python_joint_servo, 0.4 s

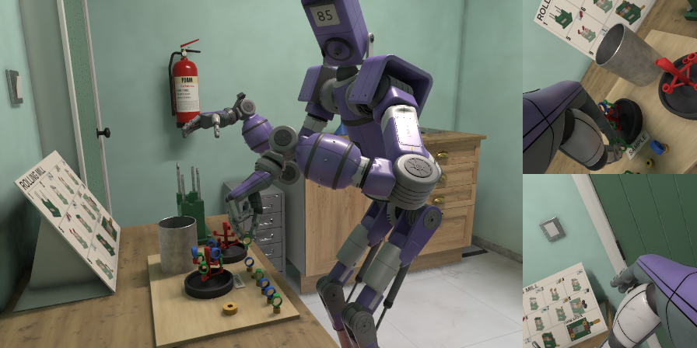R joints 47 5 25 130 40 -87 41, 527 -214 1079, 47 74 -49, 88 -45 16, 96, tips 15 -12 123, 21 106 124, 4 106 125, -13 107 122. L joints 49 52 -23 117 26 -84 21, 515 331 909, 4 36 -93, -100 9 0, 1, tips 15 -35 124, 16 -58 125, 6 -45 63, -10 -43 56. Torso joints 427. Base. Camera 707 1115 1224, -28 -94 -22, -96 29 -3
right.servo_j([0.815, 0.095, 0.428, 2.267, 0.703, -1.526, 0.721])
right.gripper.move(0.096)
right.move_thumb(0.015, -0.012, 0.123)
right.move_index(0.021, 0.106, 0.124)
right.move_middle(0.004, 0.106, 0.125)
right.move_ring(-0.013, 0.107, 0.122)
left.servo_j([0.863, 0.912, -0.404, 2.044, 0.448, -1.471, 0.363])
left.gripper.move(0.001)
left.move_thumb(0.015, -0.035, 0.124)
left.move_index(0.016, -0.058, 0.125)
left.move_middle(0.006, -0.045, 0.063)
left.move_ring(-0.010, -0.043, 0.056)
torso.move(0.427)
base.move(0.000, 0.000, 0.000)

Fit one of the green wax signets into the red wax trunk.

left.servo_j([1.054, 0.818, -0.495, 2.022, 0.605, -1.461, 0.106])
left.gripper.move(0.000)
left.move_thumb(0.016, -0.044, 0.121)
left.move_index(0.018, -0.049, 0.123)
left.move_middle(0.006, -0.044, 0.064)
